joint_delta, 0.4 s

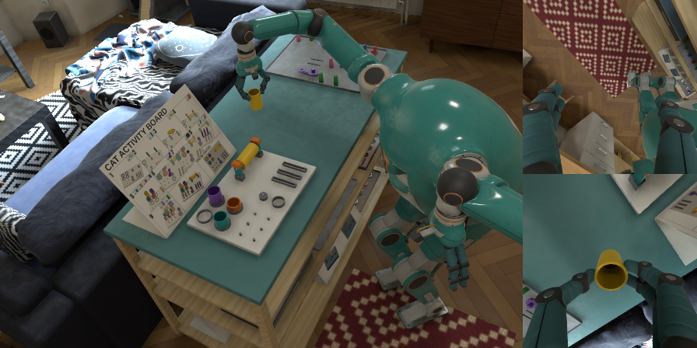R joints 102 107 -52 98 107 -105 18, 451 -456 964, 0 0 -100, 100 8 0, 36, tips 0 -27 145, 12 27 146, -12 27 147. L joints 135 132 -61 136 -48 114 -47, 242 378 1007, 0 0 -100, 0 -100 0, 126, tips 0 75 145, 12 -74 147, -12 -74 147. Torso joints 329. Base. Camera 658 847 1923, -9 -69 -72, -95 28 -14

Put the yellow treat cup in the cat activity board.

R493500497505500513502486t500513497i500490498m500490498 L500500500500500500499500 B500500500
